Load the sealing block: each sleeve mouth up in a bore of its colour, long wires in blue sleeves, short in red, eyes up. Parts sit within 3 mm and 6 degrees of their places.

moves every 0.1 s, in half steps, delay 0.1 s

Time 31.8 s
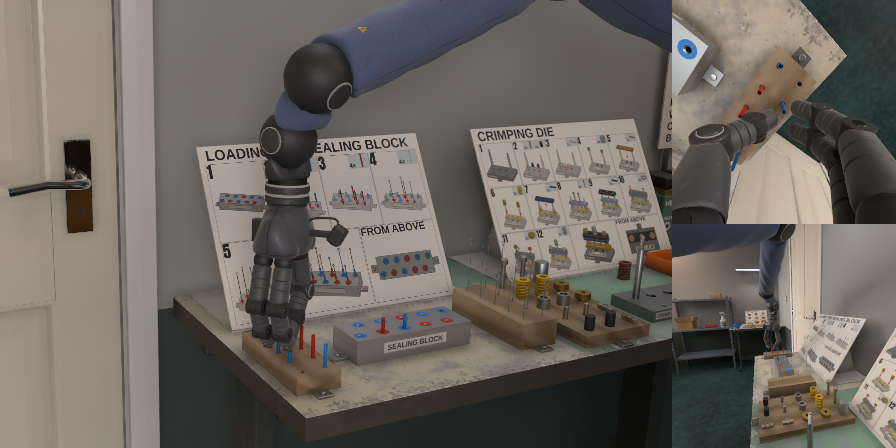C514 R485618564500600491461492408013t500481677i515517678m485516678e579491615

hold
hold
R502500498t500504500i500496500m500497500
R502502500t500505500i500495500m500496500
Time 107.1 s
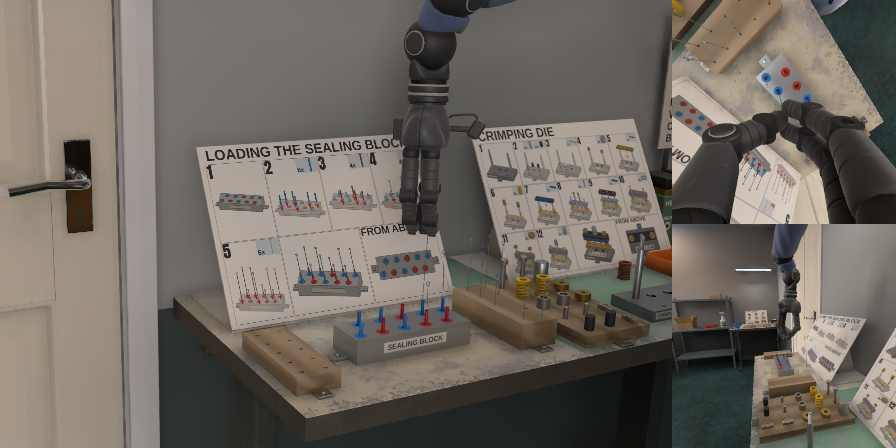C514 R534589607501599490474491404000t500493676i515506678m485506677e630475659

hold
hold
R498522498
R498546498500500498500
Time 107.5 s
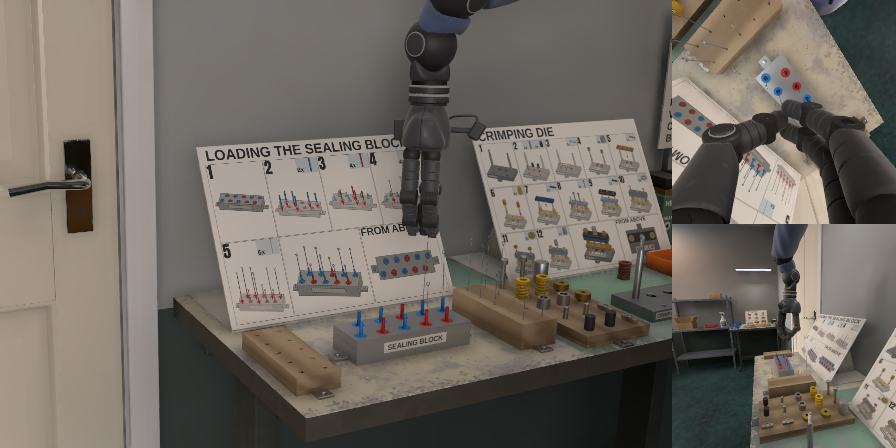C514 R534590607501600490474491404000t500493676i515506678m485506677e629476659

R498552496e476528501
R498540496502502498500
R500518496
R502502496500500500500
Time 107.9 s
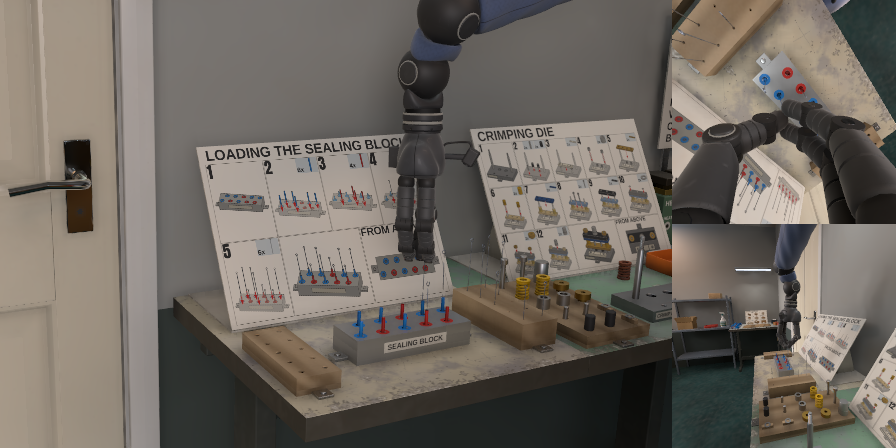C514 R533599607503600491473492404000t500493676i515506678m485506677e626479659

R504498498
hold
Rt500504498i500496498m500497499
Rt500501500i500499500m500499500
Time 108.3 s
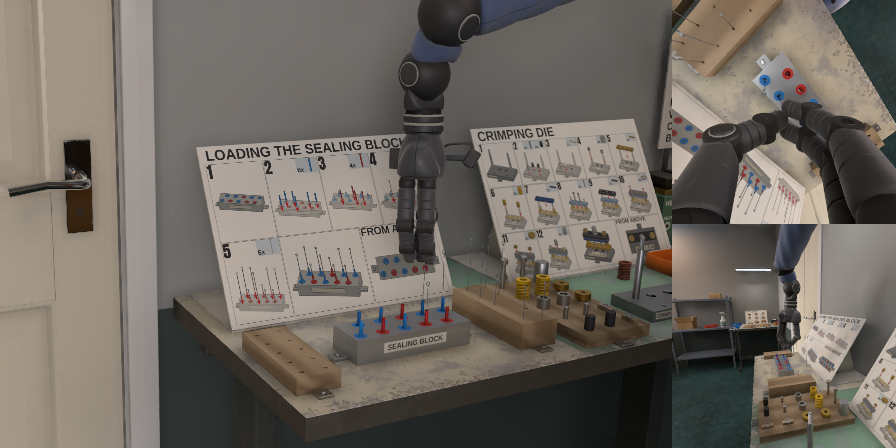C514 R533599607503599490473491404000t500493676i515506678m485506677e626480659

Rt500499500i500501500m500501500
Rt500498500i500502500m500502500
Rt500497500i500503500m500503500
Rt500496500i500504500m500505500
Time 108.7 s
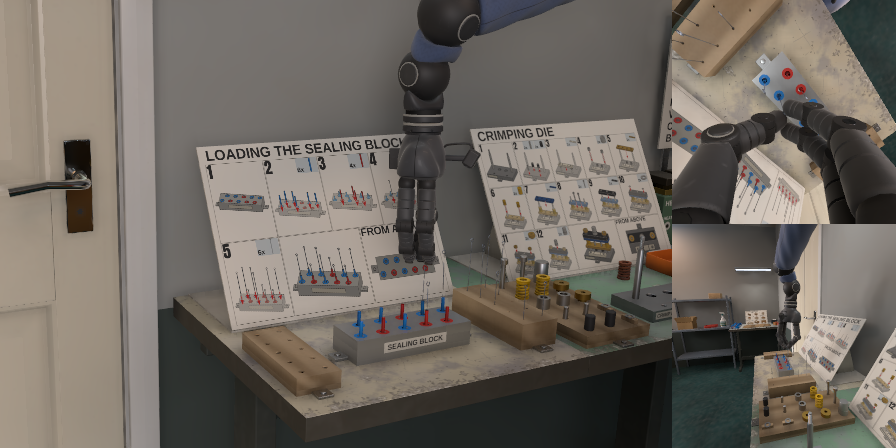C514 R533599607503599490473491404000t500491676i515509678m485508677e626480659

Rt500491500i500508500m500508500
hold
Rt500495501m500505501
Rt500498501
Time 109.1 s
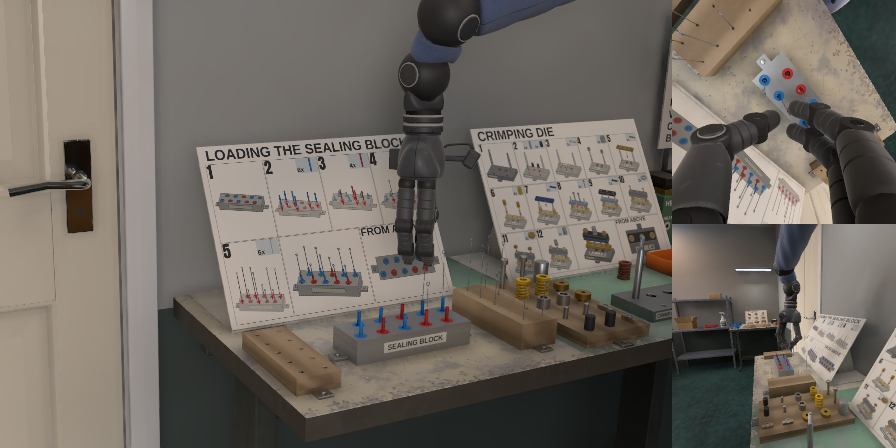C514 R533599607503599490473491404010t500483676i515516678m485515677e626480659

R500494498
R500474498
R506454495
R527450493
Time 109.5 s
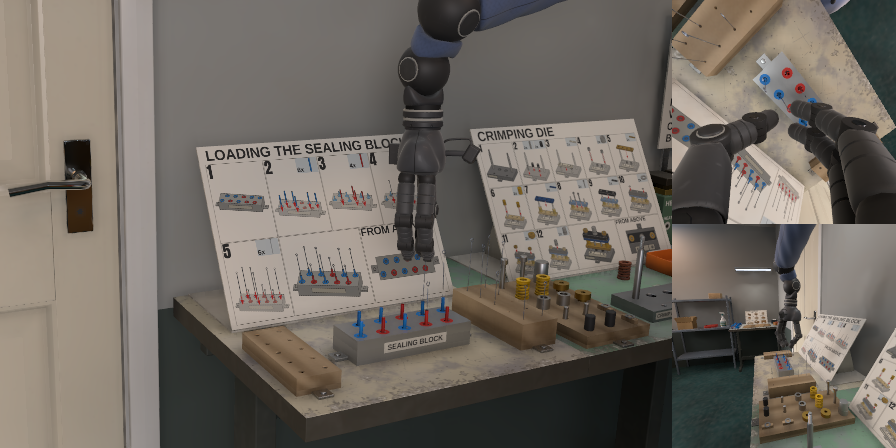C514 R533595607503599490473491404012t500482677i515517678m485516678e627478659

R555460492
R579482489e560492530
R591504488500500502500e566504537
R595522488e565516541
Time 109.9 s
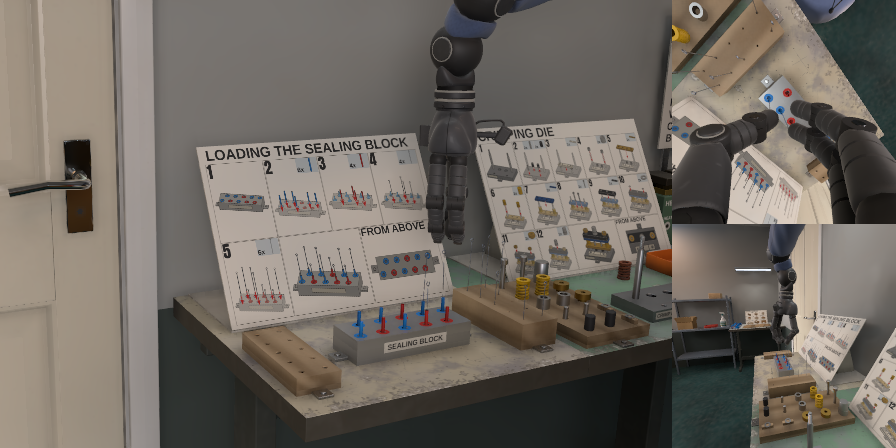C514 R546590606502600490473491404012t500482677i515517678m485516678e636475663

R593530488498500500500e559524540
R583536489e548528537
R571542490e538530532
R551546490e521532524
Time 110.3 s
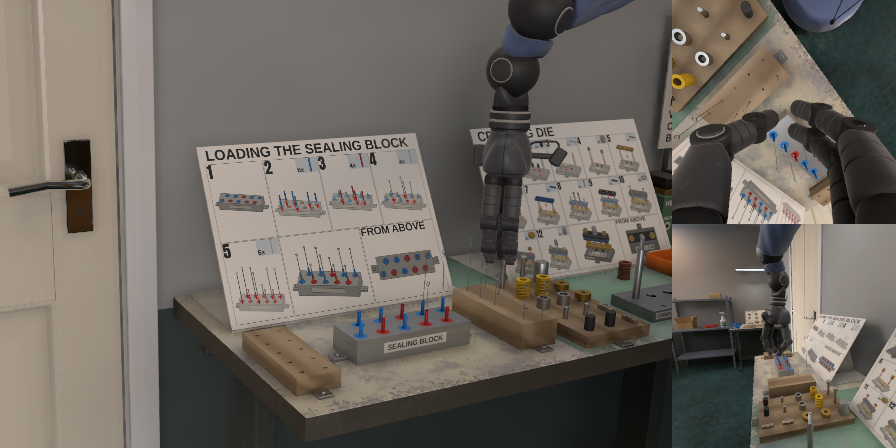C514 R565598604500599490473491404012t500482677i515517678m485516678e649479671

R533546492e510532519
R516538496e499526512
R506528497500500500500
R502514498
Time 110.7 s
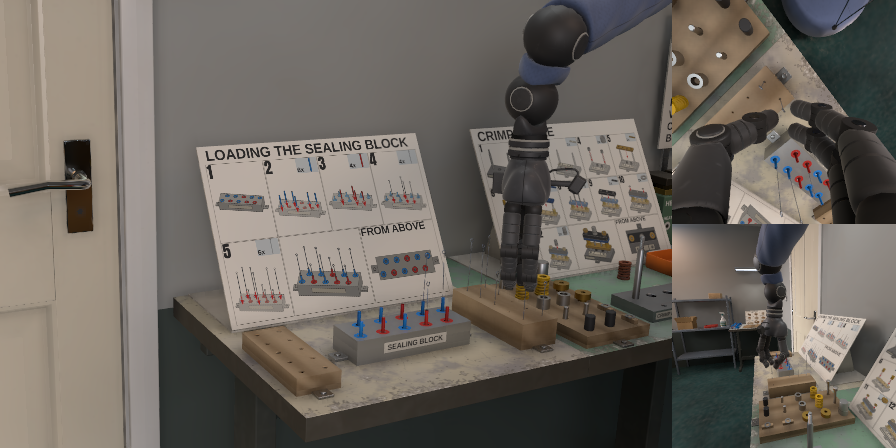C514 R571608603501599490473490404012t500482677i515517678m485516678e651485675

hold
hold
hold
R500500496t500505500i500496500m500496500
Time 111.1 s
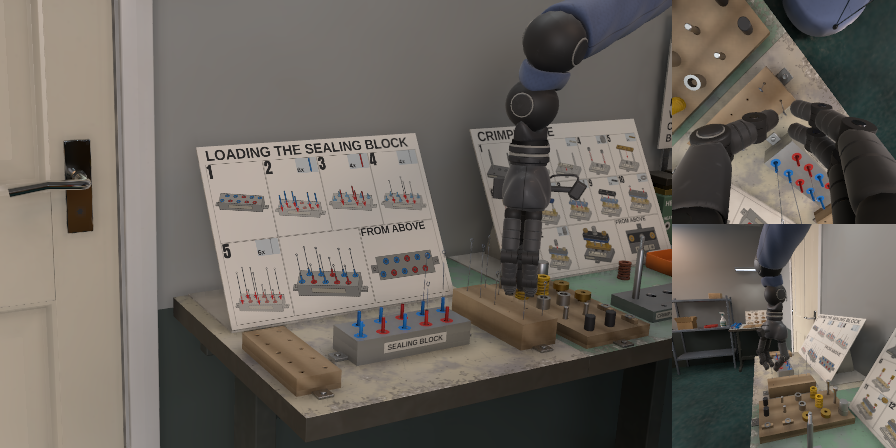C514 R572608603501599490473490404012t500482677i515517678m485516678e651485675

R498502496m500495500
Rt500505500i500496500m500495500
Rt500505500i500495500m500495500
Rt500505500m500495500
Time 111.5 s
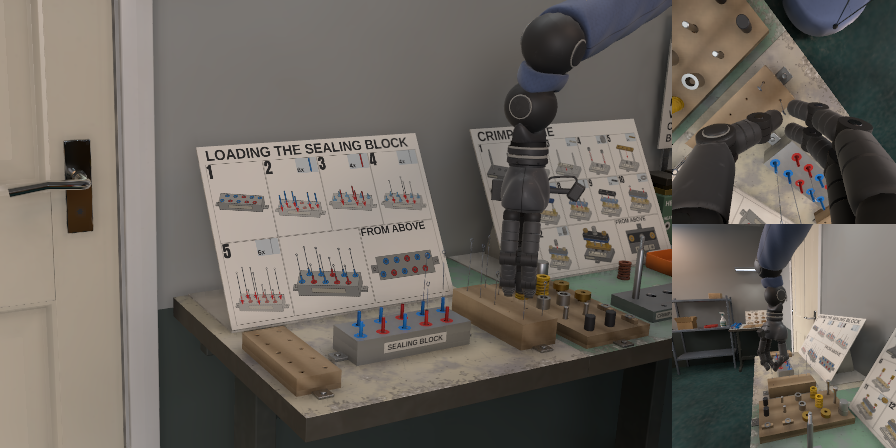C514 R571609603501599490473490404001t500488677i515512678m485511678e650486675

Ri500495500m500496500
Rt500502499i500499500m500498499
Rt500505498i500497499m500496498
Rt500508497i500495498m500494498
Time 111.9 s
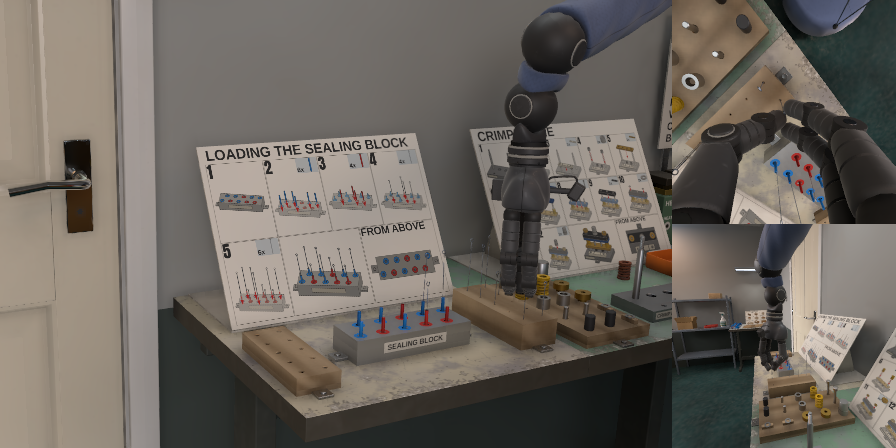C514 R571609603501599490473490404000t500492676i515509678m485507678e650486675

R500494498i500494498m500494498
R500474498
R502452496t500506497
R502430496e523466491
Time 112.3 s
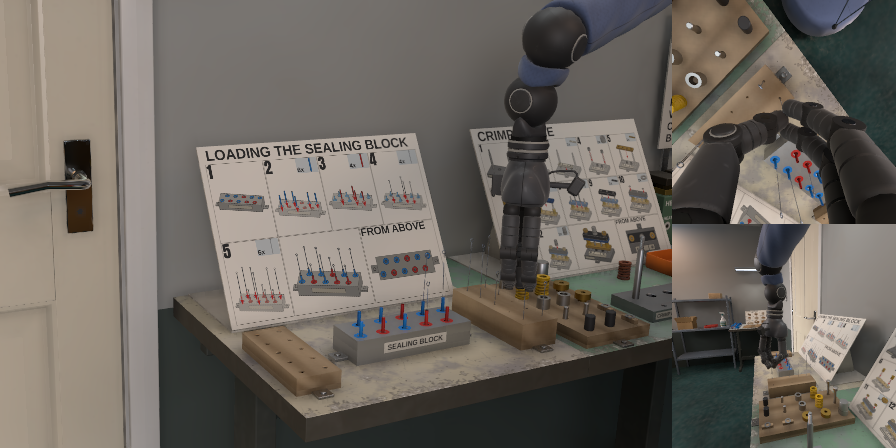C514 R571606603501599490473490404000t500494676i515507678m485506678e651485675

R496418498e523458487
R464428498i500495498e494464479
R429450496e459476472
R407472496e436486467
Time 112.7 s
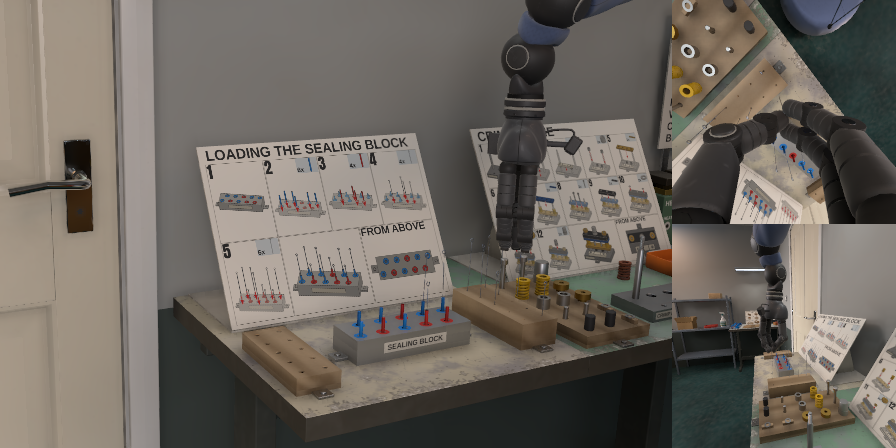C514 R564590602500599489473490404000t500494676i515507678m485506678e651475670

R401484497e430492465
R401492497e428500466
R403496496e428504466
R409500496e432506465
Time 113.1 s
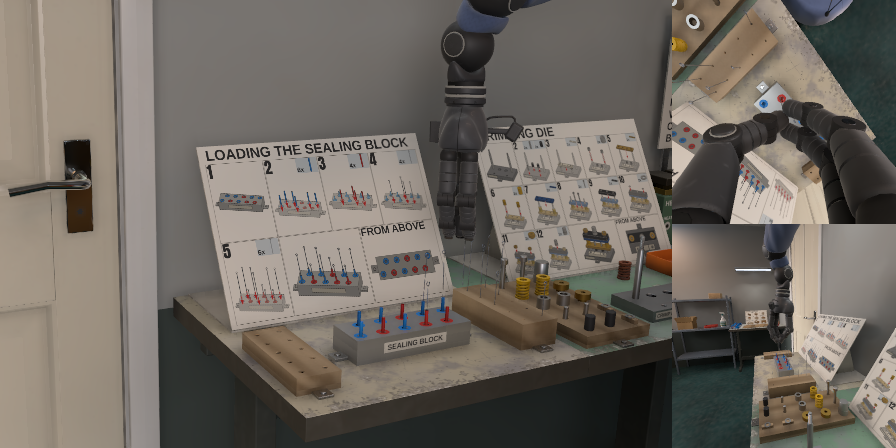C514 R542588603502599489473490404000t500494676i515507678m485506678e634474661

R417506497e438510469
R433514497e447516476
R447518498e458518482
R472522497
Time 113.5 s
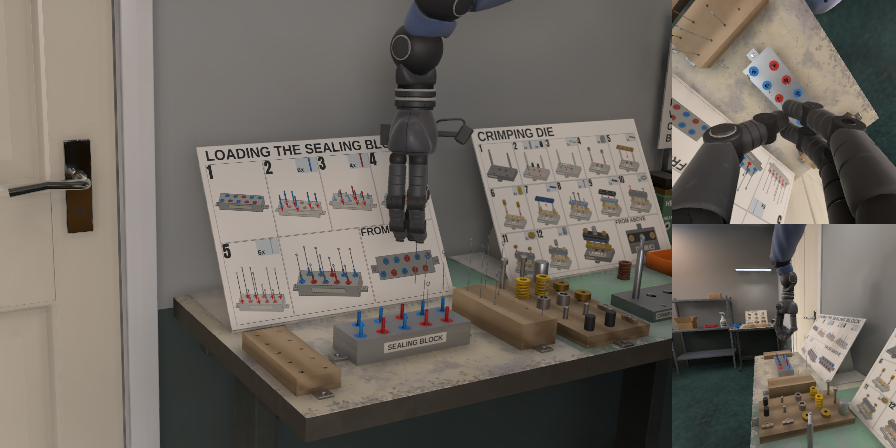C514 R527590602502599489473490404000t500494676i515507678m485506678e625475656

R492522497
R500514498
R502508498
R502502496
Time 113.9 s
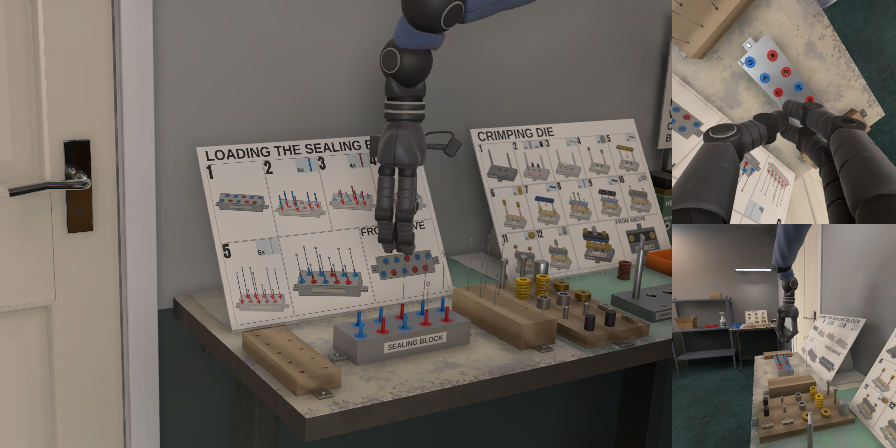C514 R525595603501599490473490404000t500494676i515507678m485506678e621478655

hold
hold
hold
R500502498
R500506498
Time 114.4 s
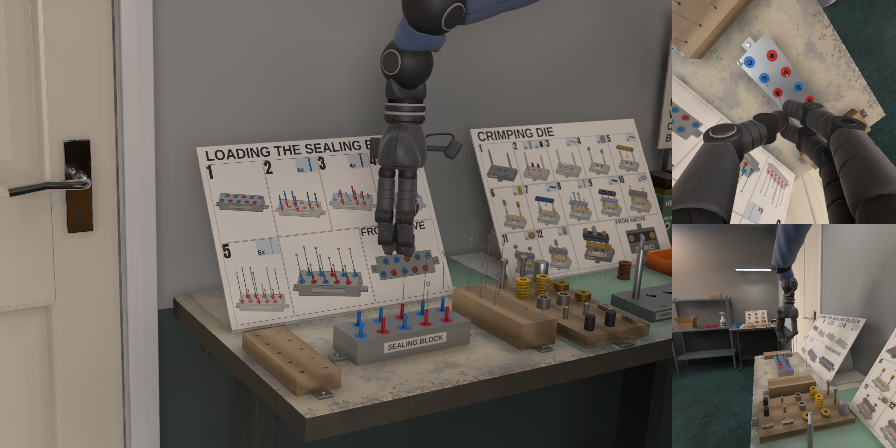C514 R525595602501599490473490404000t500494676i515507678m485506678e621478655

R500508496
R500508496
R500506498
hold
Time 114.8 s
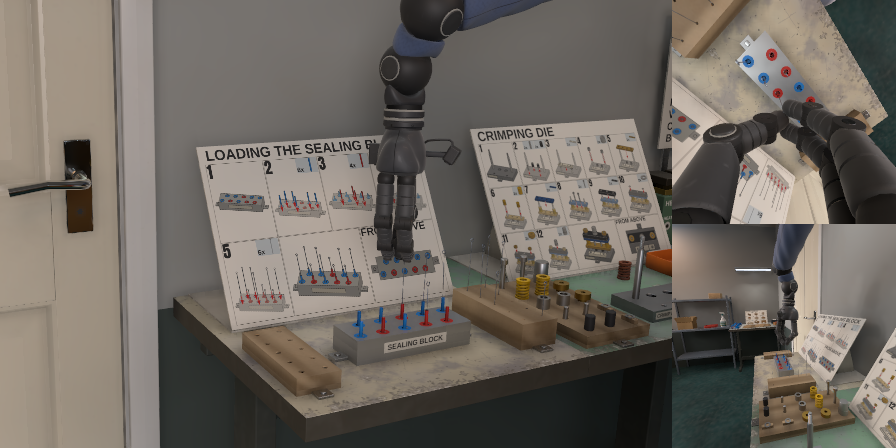C514 R525597602501599490473490404000t500494676i515507678m485506678e620480655

hold
hold
R502522498
R504544498500500502500
R504550498498500502500e493530511
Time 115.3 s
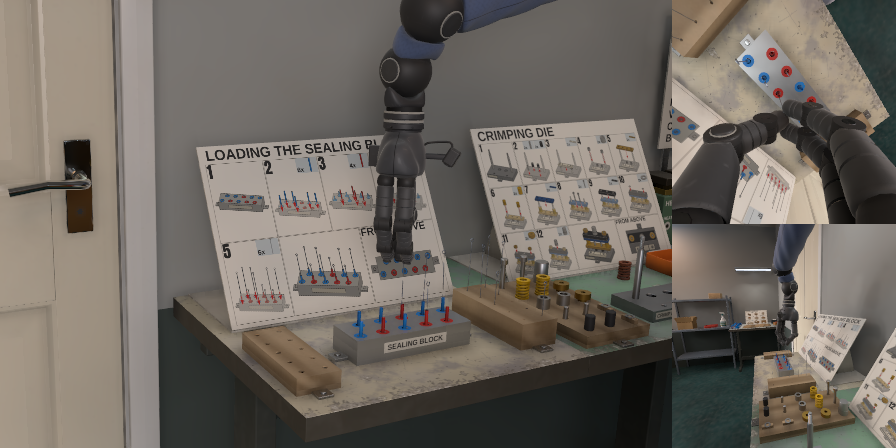C514 R525599602501599490473490404000t500494676i515507678m485506678e619481656

R502538498
R502518498
hold
R502498496
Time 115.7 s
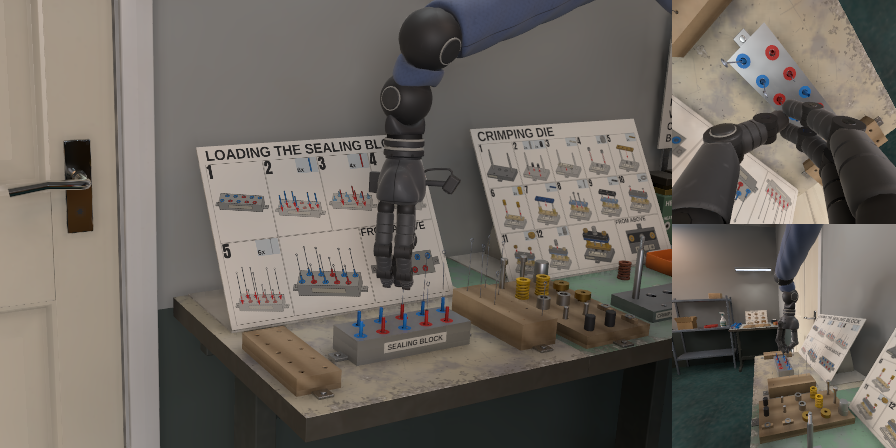C514 R525608603500599489473489404000t500494676i515507678m485506678e619485657

hold
hold
hold
Rt500503499i500497499m500497499
Rt500499500i500499500m500499500
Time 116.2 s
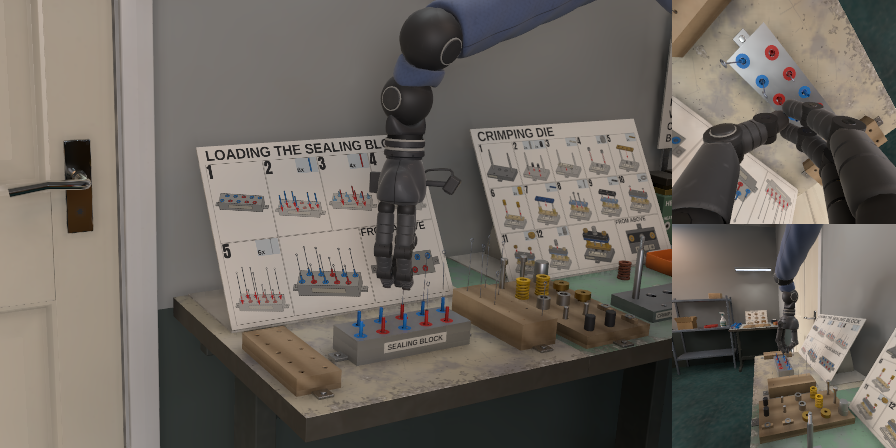C514 R525608602500599489473489404000t500494676i515507678m485506678e618485657

Rt500498500i500502500m500502500
Rt500498500i500503500m500503500
Rt500497500i500504500m500504500
Rt500491500i500509500m500508500
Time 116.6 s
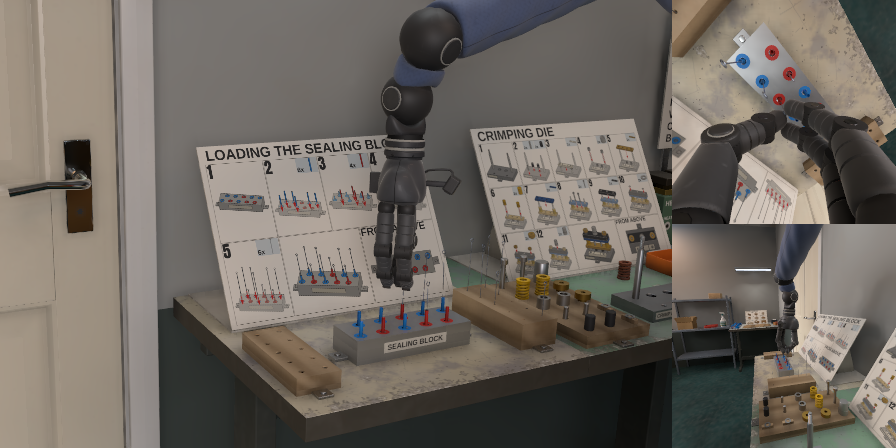C514 R525608602500599489473489404000t500491676i515510678m485508678e618485657

Rt500491500i500507500m500508500
hold
hold
hold
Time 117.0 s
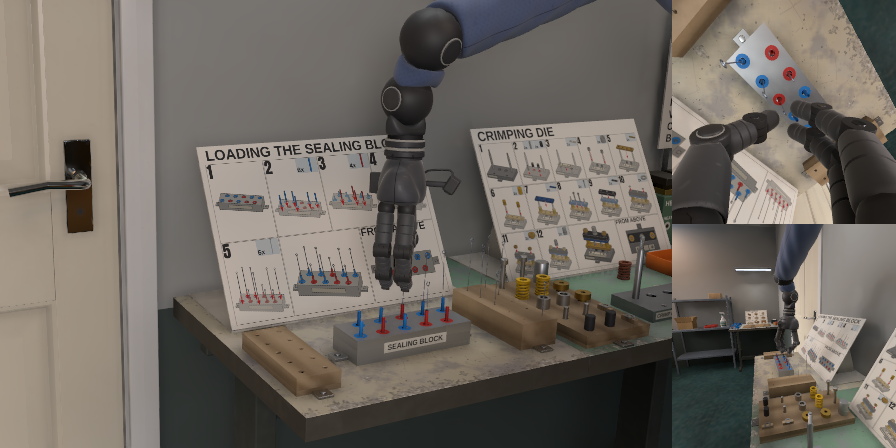C514 R525608602500599489473489404012t500482676i515517678m485516678e619485657

R500484498
R500460498
R509438507
R524426521
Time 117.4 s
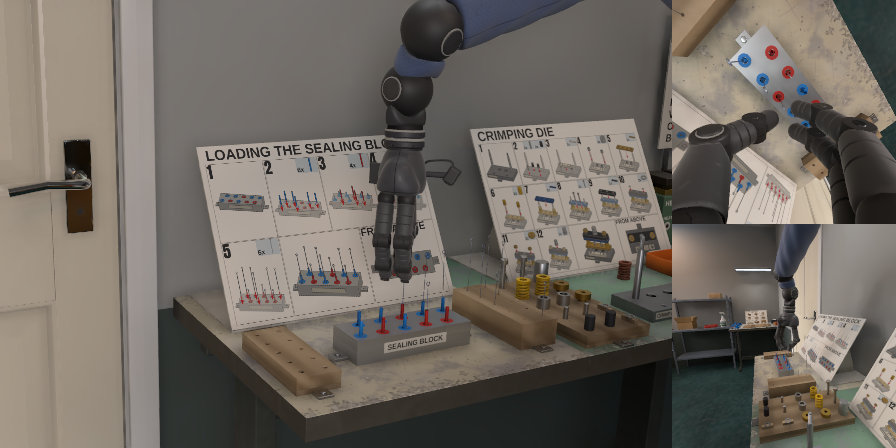C514 R525603603499599489473489404012t500482676i515517678m485516678e619484657

R541432540e556466518
R557448558e567472527
R566468571502500498500e574488536
R571484577e577500540
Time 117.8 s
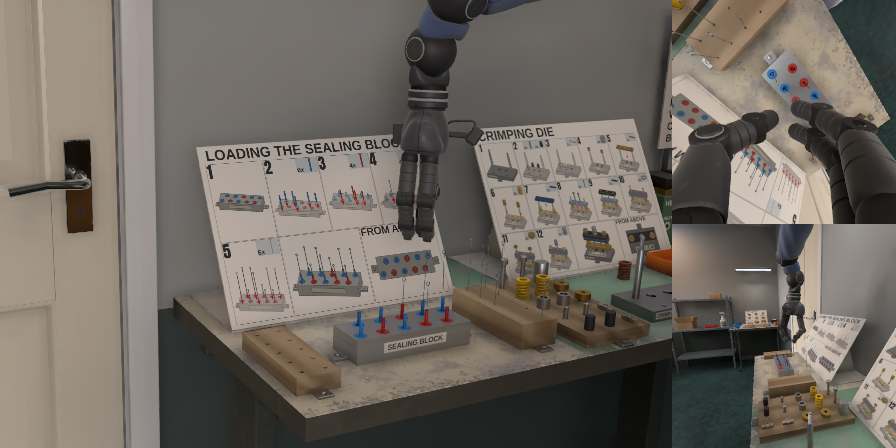C514 R535590613499599489473489404012t500482676i515517678m485516678e632476661

R571496575e573508538
R568508569e566512535
R554520556e549518529
R538534538502498498500
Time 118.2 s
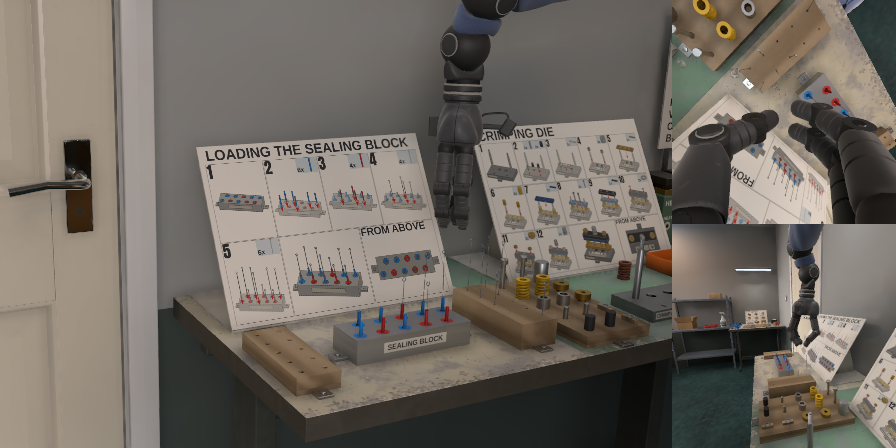C514 R551592631500599489473489404012t500482676i515517678m485516678e652478672

R520540522
R509536507
R502524500
hold
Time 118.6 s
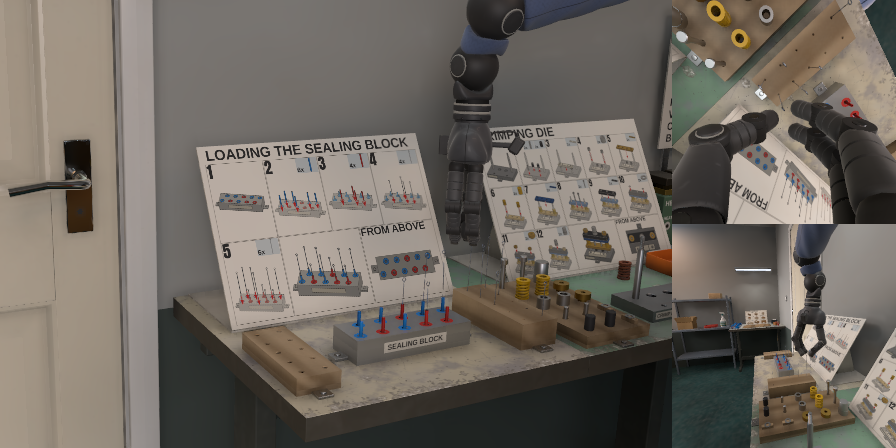C514 R554600634501599490474490404012t500482676i515517678m485516678e653482674

hold
hold
hold
R504500498t500503500i500496500m500497500
R504502498t500504500m500496500
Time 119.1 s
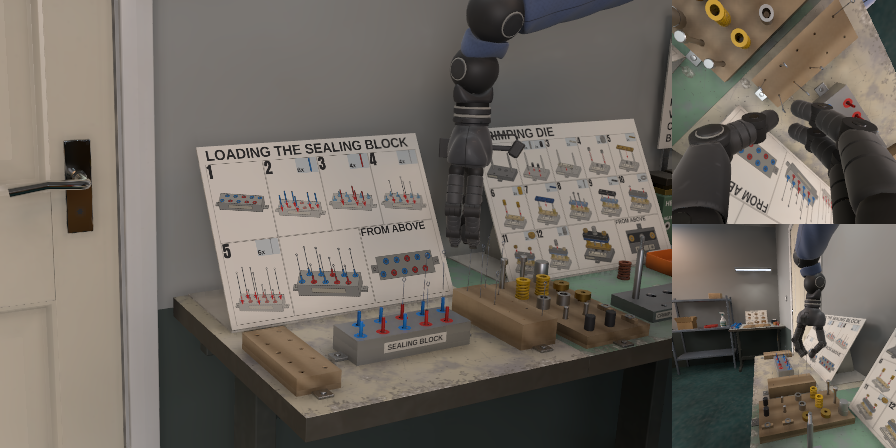C514 R554600634501599490474490404012t500482676i515517678m485516678e653482674

R504500496i500495500m500496500
R502498496t500504500i500495500m500496500
Rt500504500i500495500m500496500
Ri500495500m500496500
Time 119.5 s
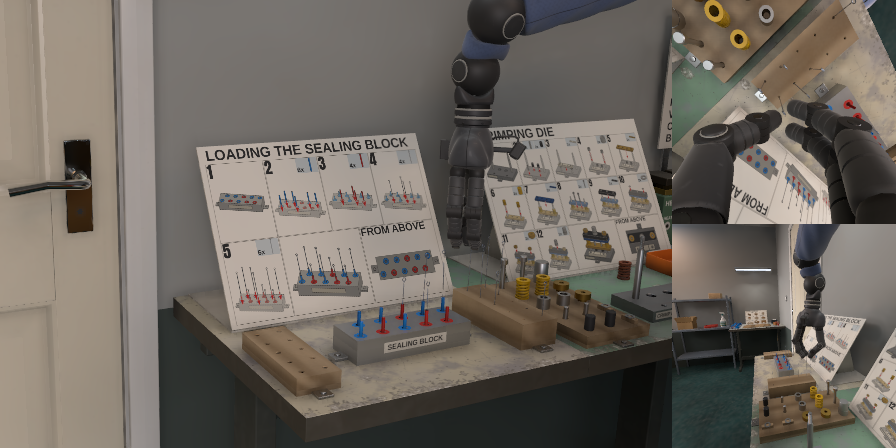C514 R554600634501599490474490404002t500487676i515511678m485512678e654482675

Rt500504500m500496500
Rt500501500m500499500
Rt500504498i500496498m500497498
R502494498t500507497i500494497m500494498
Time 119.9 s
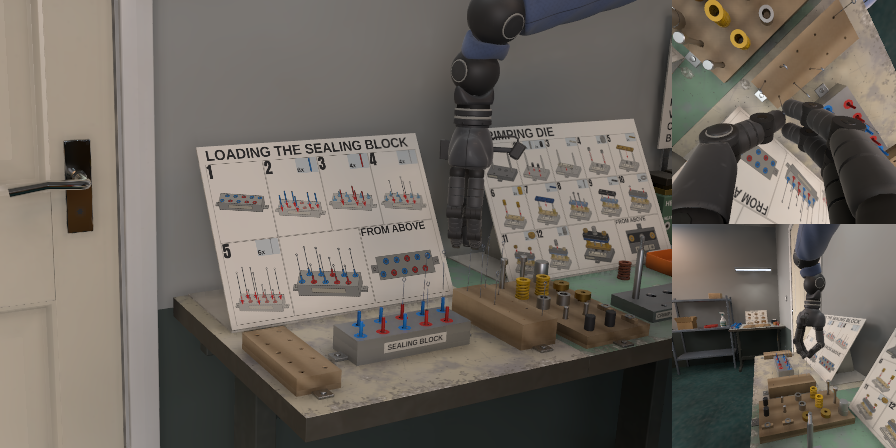C514 R554600634501599490474490404000t500490676i515508678m485508678e654482675

R502472498m500495498
R502444496e511474491
R499420494e512462485
R499406488e510458481
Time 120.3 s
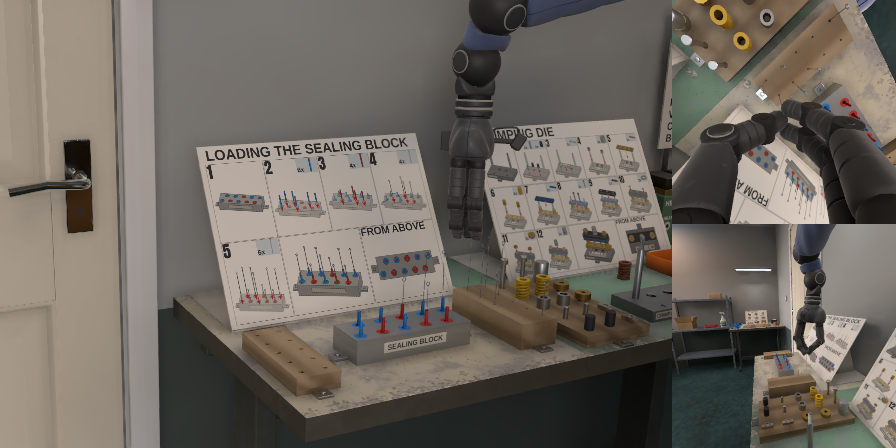C514 R554593634500599490474490404000t500493675i515506677m485506677e656477673

R494412462e497458476
R487426433e481462470
R478444412e460470466
R467458405e448476463
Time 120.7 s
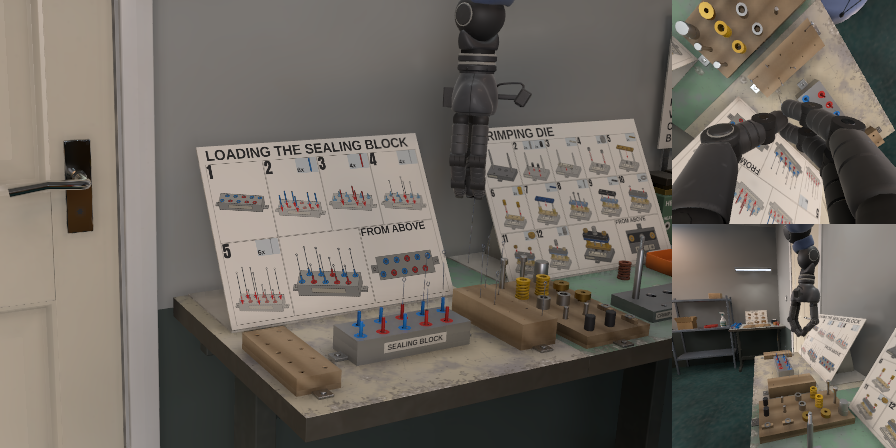C514 R553577626500599490474490404000t500493675i515506677m485506677e655470668

R455472404e435482461
R446482407e427488458
R434490415e421494454
R425498424498502500500e417502455
